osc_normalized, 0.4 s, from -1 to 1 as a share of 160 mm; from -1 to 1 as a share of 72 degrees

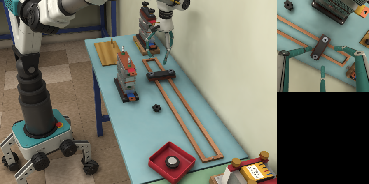R 514 -424 120, -1 0 -100, 35 94 0, 85, tips 0 -49 200, 42 25 200, -42 24 200. Camera -305 -1292 828, 49 62 -61, 80 -60 4

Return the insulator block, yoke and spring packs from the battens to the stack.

[0.003, -0.003, -0.222, 0.000, 0.000, 0.000, 0.03, 0.000, 0.000, 0.000, 0.000, 0.000, 0.000, 0.000, 0.000, 0.000]
